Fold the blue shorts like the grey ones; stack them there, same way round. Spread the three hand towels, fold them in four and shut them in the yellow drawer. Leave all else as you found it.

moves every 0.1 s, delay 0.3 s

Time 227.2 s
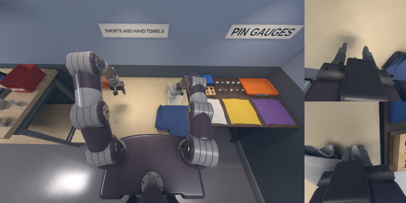C558 R572702415500594534600500500024e563602344 L440663375500600509600500500051e446554324 E500558

R500500499500501500493
hold
R500500499500500500494
hold
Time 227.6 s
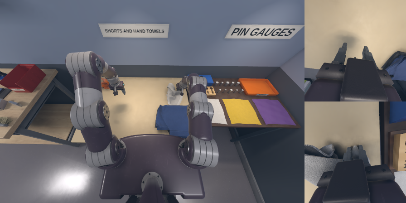C558 R572702415500594535600500500017e563601344 L440663375500600509600500500051e446554323 E500558

R500500499500500500494
R500500499500500500494
hold
hold
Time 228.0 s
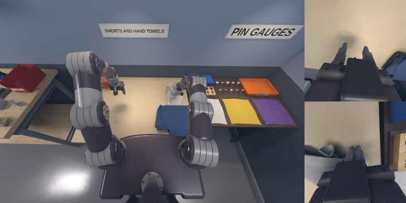C558 R572702415500594535600500500006e563601344 L440663375500600509600500500051e446554324 E500558

hold
R500500499500500500490
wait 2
R499490499501500501500 L498499499
R498478499502500501500 L497499499
R496465499503500500500 L495499499
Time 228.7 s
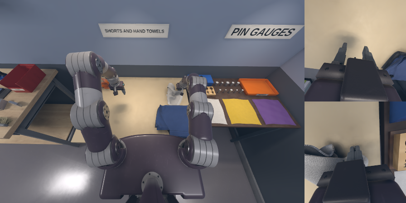C558 R572702415500594534600500500005e563601344 L440663375500600509600500500051e446554324 E500558

R494457498503500500500 L493499498
R493453498503500500500 L492499498
R493452498504500500500 L492499498500501501500
R493452497505500500500 L492499498
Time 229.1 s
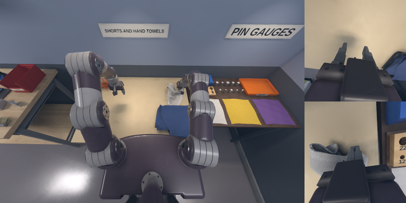C558 R571694415500593537600500500005e562593342 L438663375500600509600500500051e445554323 E500558

R492453497506500501500 L492499497
R492452497508500501500 L492499496
R491451497509500500500 L492500496
R490451496509500500500 L491500495
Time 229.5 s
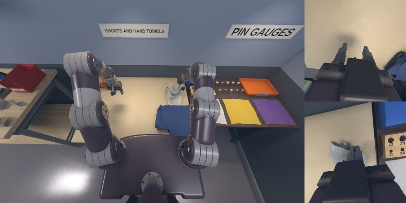C558 R568675414500590543600500499005e560576338 L435663375500600509600500499051e444555323 E500558

R489452495509500500500 L491499494
R489452495509500500500 L491499494
R489453494509499500500 L491499494
R488453493509499501500 L491499494
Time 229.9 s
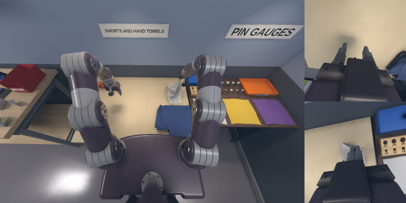C558 R564655413500585553600500499005e557561330 L432664374500600509600500499051e442555323 E500558

R487454493509500501500 L491499493
R485456493509500500500 L490499493
R484458493509500500500 L489499493
R484463493507500500500 L489499494
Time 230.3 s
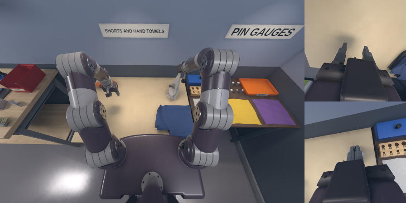C558 R559636411500577564600500499005e554549319 L428664372500600509600500499051e440554322 E500558

R485468493506500500500 L490499494
R486472495506499500500 L492499494
R487477496505499500500 L494499495
R490483496503500500500 L495499495
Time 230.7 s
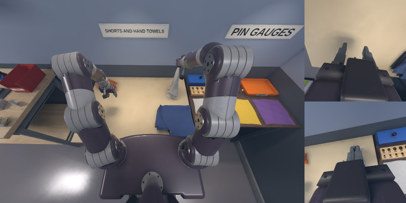C558 R553619409500568573600501499005e551540308 L424663369500600509600500499051e437553321 E500558

R492486497503500500500 L496499496
R492487497502500500500 L496499496
R491486497502501500500 L496499496
R491486496502501500500e496496493 L496499496e497500500
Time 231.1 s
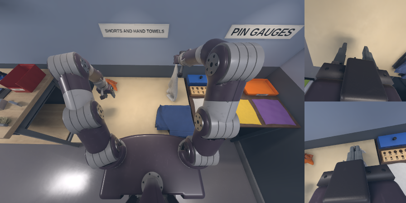C558 R548609407499563578600501500005e549536303 L421663368500600509600500499051e436553320 E500558

R490485496502500500500 L495500496
R482477493504499500500 L492500493
R474466490507500500500 L488497492
R468470489508500500500 L487499490
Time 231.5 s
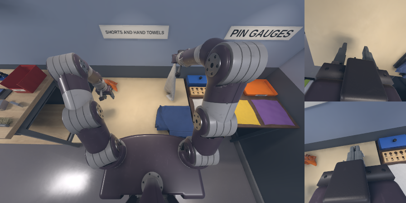C558 R544607406500560580600501499005e548535301 L419665367500600509600500499051e434554320 E500558

R465475490507500500500 L487499491
R464479493505500500500 L488499492
R463483493503499501500 L489499492
R460486492502499501500 L490499492
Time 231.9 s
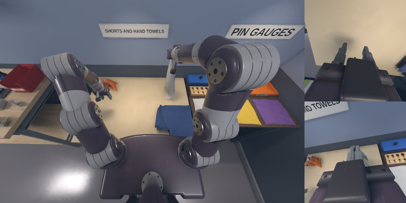C558 R534595403500554584600500499005e545531293 L414664364500600509600500499051e432553318 E500558

R457487491 L491499492
R455489492502500500500 L492499493
R454491493 L492499493
R460494495 L493499494
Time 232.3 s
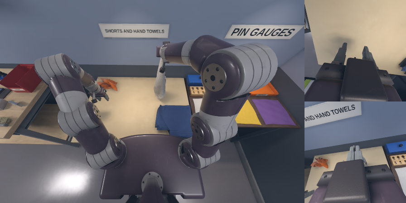C558 R519588400500549587600501499005e541531290 L409664361500600509600500499051e429552316 E500558

R469497496501499500500 L496499496
R483498497 L499499497
hold
L501498499
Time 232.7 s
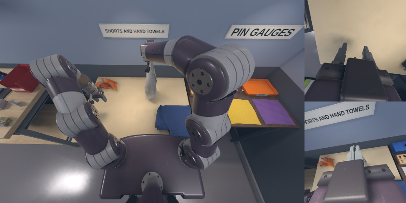C558 R500584398501548588600500499005e534532291 L406664358500600509600500499051e428552315 E500558

hold
hold
hold
L501499499
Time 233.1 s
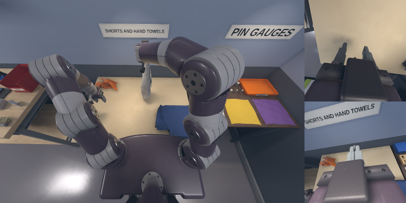C558 R495584397500547588600500500005e532533292 L405664358500600509600500499051e427552314 E500558

R502499499 L502499499
hold
hold
hold
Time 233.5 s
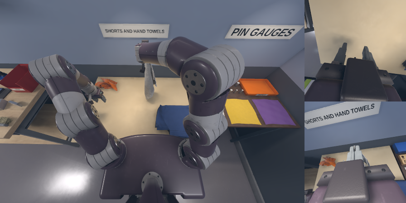C558 R495584397500547588600500500005e532533292 L405664358500600509600500499051e427552314 E500558

hold
hold
hold
R502499499
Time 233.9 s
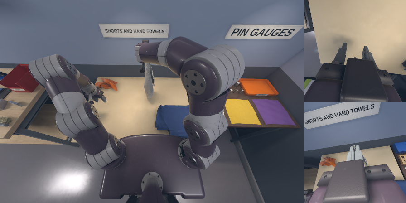C558 R495584397500547588600500500005e532533292 L405664358500600509600500499051e427552314 E500558

hold
hold
hold
hold
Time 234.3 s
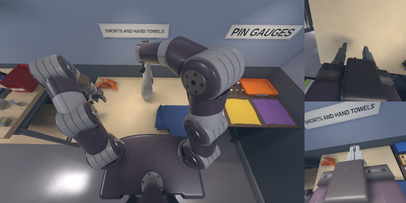C558 R495584398500547588600500500005e532533292 L405664358500600509600500499051e427552314 E500558

hold
hold
hold
hold
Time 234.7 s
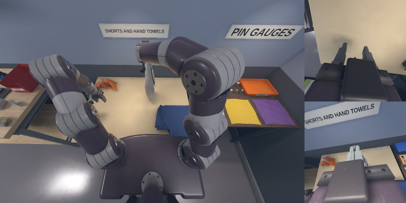C558 R496584398500547588600500500005e532533292 L405664358500600509600500499051e427552314 E500558

hold
hold
hold
hold
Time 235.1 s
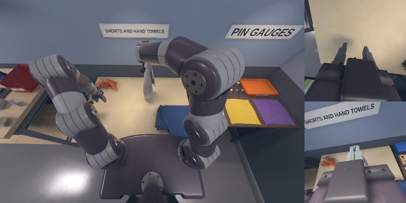C558 R496584398500547588600500500005e532533292 L405664358500600509600500499051e427552314 E500558

hold
hold
hold
hold
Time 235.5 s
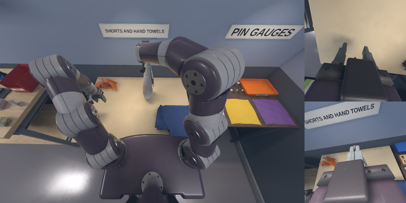C558 R496584398500547588600500500005e532533292 L405664358500600509600500499051e427552314 E500558

hold
hold
hold
hold
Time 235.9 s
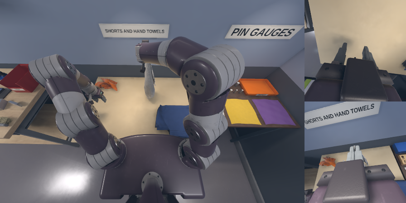C558 R496584398500547588600500500005e532533292 L405664358500600509600500499051e427552314 E500558

hold
hold
hold
hold
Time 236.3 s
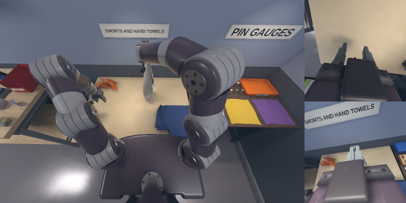C558 R496584398500547588600500500005e532533292 L405664358500600509600500499051e427552314 E500558

hold
hold
hold
hold
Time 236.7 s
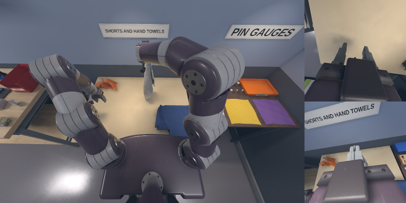C558 R496584398500547588600500500005e532533292 L405664358500600509600500499051e427552314 E500558

hold
hold
hold
hold
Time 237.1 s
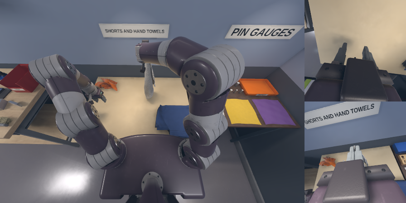C558 R496584398500547588600500500005e532533292 L405664358500600509600500499051e427552314 E500558

hold
hold
hold
hold
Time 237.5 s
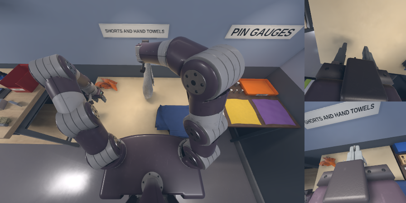C558 R496584398500547588600500500005e532533292 L405664358500600509600500499051e427552314 E500558

hold
R502499498 B500501500
R504499498 B500502500
R505498499 B500504500
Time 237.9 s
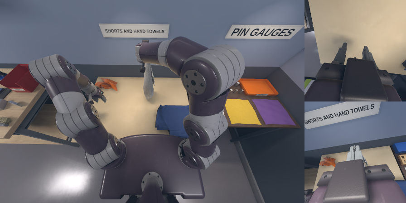C558 R496584398500547588600500500005e532533292 L405664358500600509600500499051e427552314 E500558

R506498499 B500505500
R507499499 B500507500
R508499499 B500508500
R510499499 B500509500
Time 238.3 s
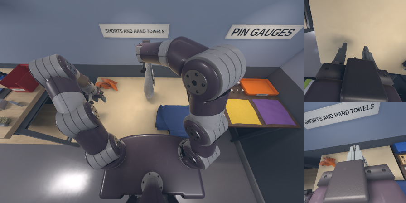C558 R496584397500547588600500500005e532533292 L405664358500600509600500499051e427552314 E500558

R512499498 B500510499
R514499498 B500512499
R514499499 B500513500
R514499499 B500514500
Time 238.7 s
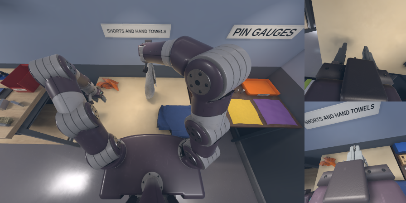C558 R499584398500547588600500500005e534532291 L405664358500600509600500499051e427552314 E500558

R514499499 B500514500
R516499499 B500515500
R518499499 B500516500
R518499498 B500517499
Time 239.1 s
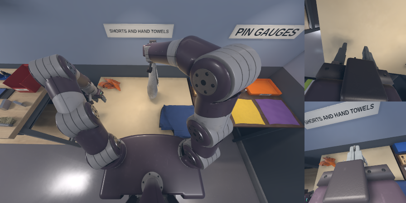C558 R505584397500547588600500500005e536531290 L405664358500600509600500499051e427552314 E500558

R518499498 B500517499
R518499499 B500517499
R518499499 B500517500
R519499499 B500518500
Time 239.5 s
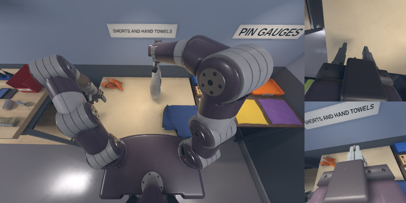C558 R511584397500547588600500500005e539530288 L405664358500600509600500499051e427552314 E500558

R518499498 B500517500
R517499498 B500517499
R518499499 B501517499
R518499499 B501516500
